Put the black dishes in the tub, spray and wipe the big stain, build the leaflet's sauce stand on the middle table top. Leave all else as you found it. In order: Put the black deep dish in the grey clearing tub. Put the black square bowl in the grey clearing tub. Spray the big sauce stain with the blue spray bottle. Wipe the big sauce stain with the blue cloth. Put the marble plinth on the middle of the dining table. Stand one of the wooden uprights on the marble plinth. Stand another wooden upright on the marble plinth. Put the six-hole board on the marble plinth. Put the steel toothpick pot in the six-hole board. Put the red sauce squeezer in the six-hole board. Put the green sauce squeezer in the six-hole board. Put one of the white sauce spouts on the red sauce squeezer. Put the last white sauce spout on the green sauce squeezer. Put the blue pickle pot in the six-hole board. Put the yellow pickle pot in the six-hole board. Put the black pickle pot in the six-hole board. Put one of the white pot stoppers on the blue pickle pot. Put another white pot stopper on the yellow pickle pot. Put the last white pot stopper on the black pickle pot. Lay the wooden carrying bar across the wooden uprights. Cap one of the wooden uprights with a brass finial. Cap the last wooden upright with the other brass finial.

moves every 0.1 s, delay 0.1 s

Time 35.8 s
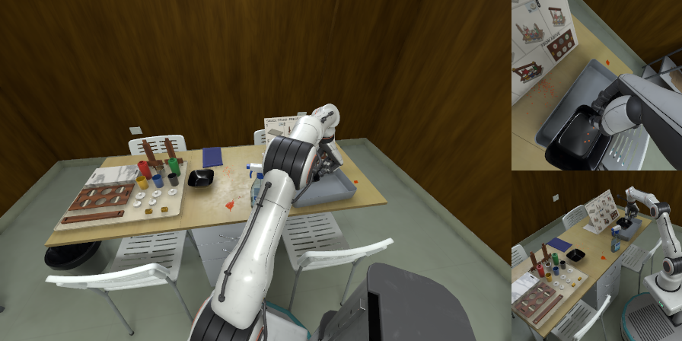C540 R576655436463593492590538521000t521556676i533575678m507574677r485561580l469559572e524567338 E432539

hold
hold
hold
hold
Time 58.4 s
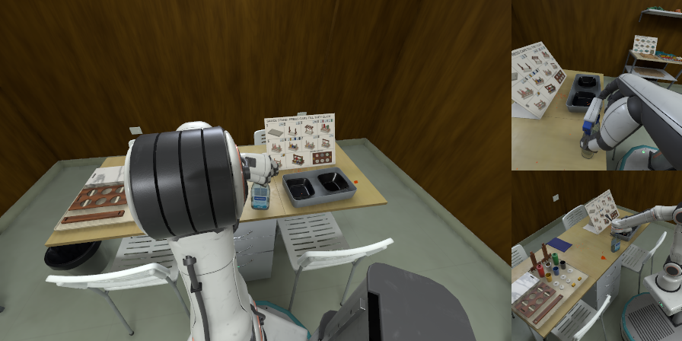C540 R511636411514586549599489492068t522506677i521627678m509562605r486557594l470556585e490536290 E432539

R500499499500500500500
hold
Rt500501500i500496500
Rt500503500i500494500
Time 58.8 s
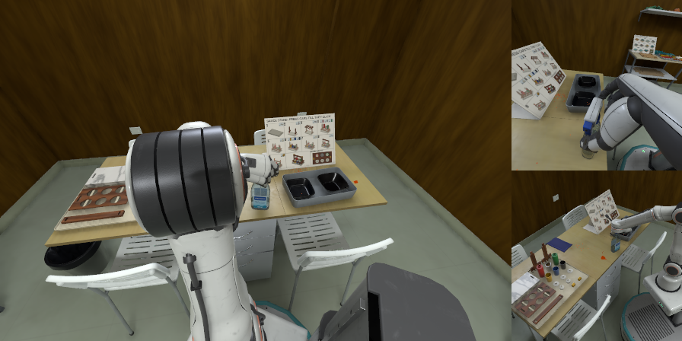C540 R511636411514586549599489492068t522506677i521627678m509562605r486557594l470556585e490536291 E432539

Ri500494500
Rt500503500i500494500
Rt500503500i500494500
Rt500503500i500494500
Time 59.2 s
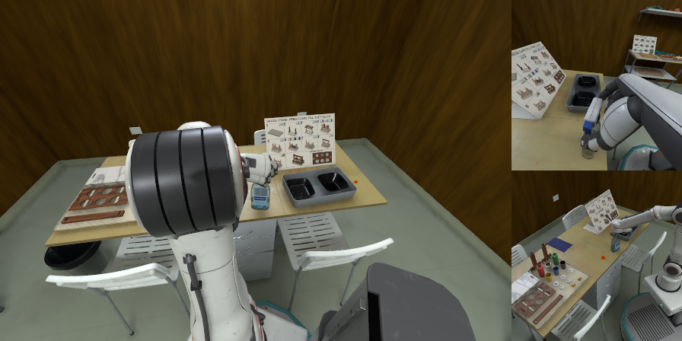C540 R511636411514586549599489492061t522509677i522619678m509562605r486557594l470556585e490536291 E432539

Rt500503500i500495500
Rt500499500i500495500
Ri500495500
Rt500503500i500498500m500500499l500500499
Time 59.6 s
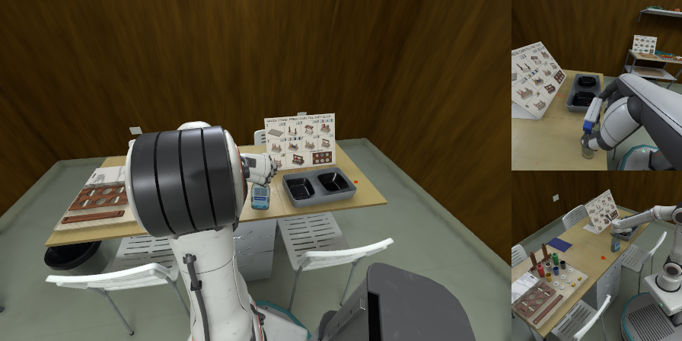C540 R511636411514586549599489492057t522509677i521614678m509562605r486557594l470556585e490536291 E432539

Rt500508500i500496500m500500496r500500496l500500496
Rm500499495l501501496
Rt500508500i500494500m500500495r500500496l501501496
Rm500500495r500500496l501501496
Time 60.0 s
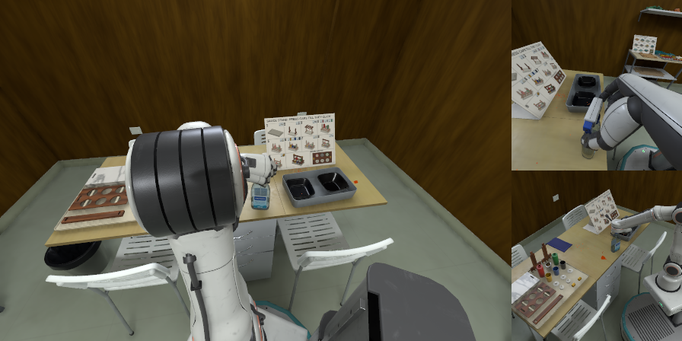C540 R511636411514586549599489492055t522511677i521613678m509561601r486557590l470556581e490536291 E432539

R500497499m500500496r500500496
R500487498500500499500m500500496r500501496l500501497
R502478496499501497500m500500496r500501496l500501497
R508482490498504492500
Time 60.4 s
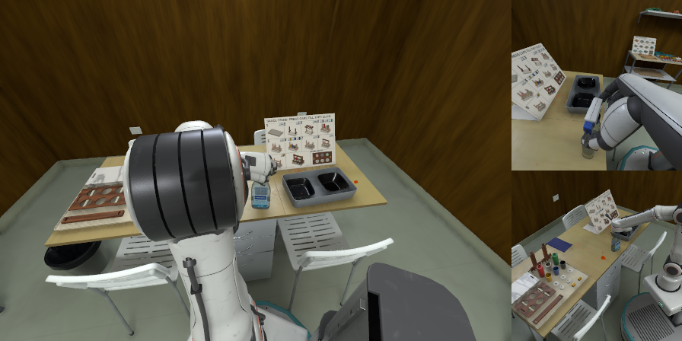C540 R511632411515586549599488492055t521511677i521613678m509562596r486558585l470557577e490536289 E432539

R514492483497506487500m500501497r499501497l500501498
R515500481496507485500
R514503481496507484500m500501498r499502498
R513505483496507484500
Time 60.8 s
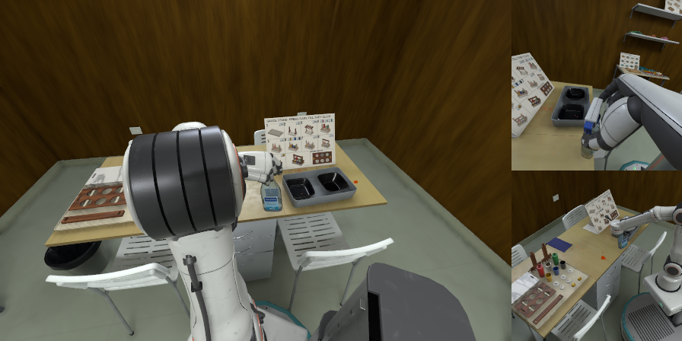C540 R518629403534584543594469484056t521511677i521613678m509563592r486558582l469559575e490536290 E432539

R512506484496507484500
R512507485496507484500
R512508486496507483500
R511510486496508483500
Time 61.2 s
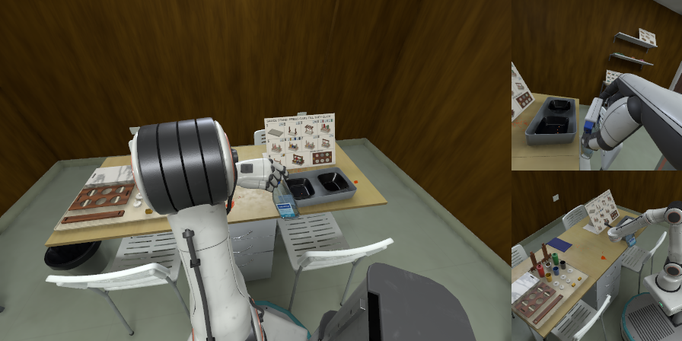C540 R525632396557575534582448478056t521511677i521613678m509563591r485560581l469559574e486538299 E432539

R511512487496508484500
R512512488496507485500
R513511488496506486500
R511509491497504489500
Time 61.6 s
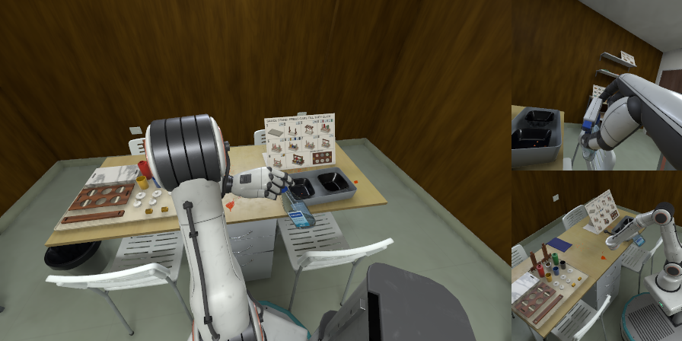C540 R531636390575562522566429474056t522511677i521612678m509563591r485560581l469559574e482543313 E432539

R508506494498503493500
R504502496
R501500498
R500499499500500499500
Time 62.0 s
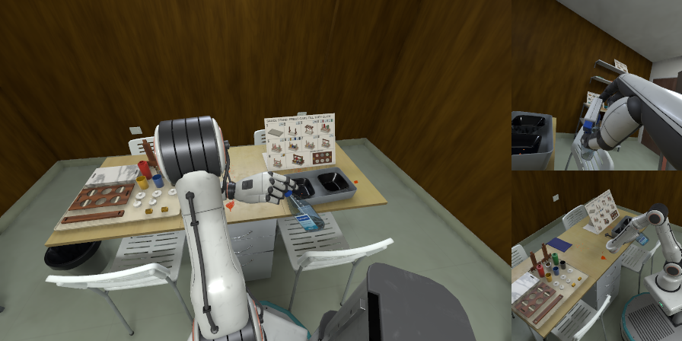C540 R534638388581556518559423473056t522511677i521612678m509563591r485560581l469559574e480547321 E432539

R500499499
hold
hold
Rt498507500
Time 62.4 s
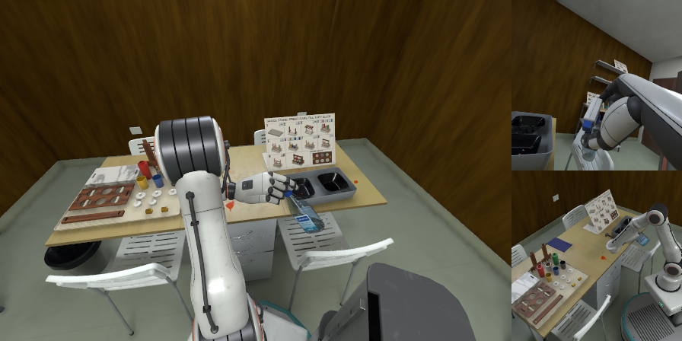C540 R534638388581555518558423473056t522511677i521612678m509563591r485560581l469559574e480547321 E432539

Rt499514499i502488498m500500501r500500501
Rt500524498i503478497
Rt500530497i503473495m500501500r500501500
Rt500527497m500501498r500501498l501500499
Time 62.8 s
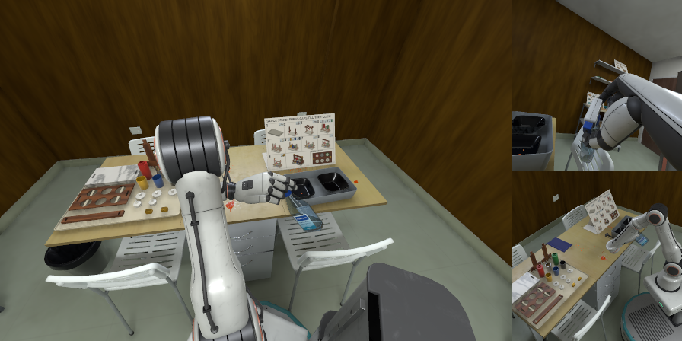C540 R534638388581555518558423473047t522516676i522606678m509563592r486559582l469559574e480547321 E432539

Rt501530496i503474495l500500498
Ri503475495r500501498
Rm500500499
R496496502500499501500t502524497i502480496l501501499
